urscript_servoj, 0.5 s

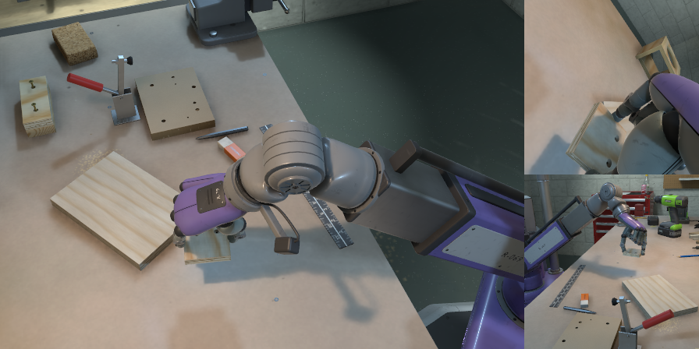R joints -39 125 113 -17 -89 -6, 543 327 87, 16 -25 -95, 83 55 -1, 33, tips 14 10 122, 14 83 123, 7 32 69, -8 29 64, -17 31 57. Torso joints 301. Camera 248 736 761, 30 -61 -74, -89 -45 0
servoj([-0.6768, 2.1898, 0.113, -0.2941, -1.5481, -0.1041])
rq_move(166)
set_thumb([0.014, 0.010, 0.122])
set_index([0.014, 0.083, 0.123])
set_middle([0.007, 0.032, 0.069])
set_ring([-0.008, 0.029, 0.064])
set_little([-0.017, 0.031, 0.057])
set_torso([0.301])

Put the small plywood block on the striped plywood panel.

servoj([-0.4542, 2.1013, 0.177, 0.0361, -1.3977, -0.5195])
rq_move(207)
set_thumb([0.015, 0.030, 0.119])
set_index([0.016, 0.062, 0.122])
set_ring([-0.008, 0.029, 0.063])
set_little([-0.016, 0.031, 0.058])
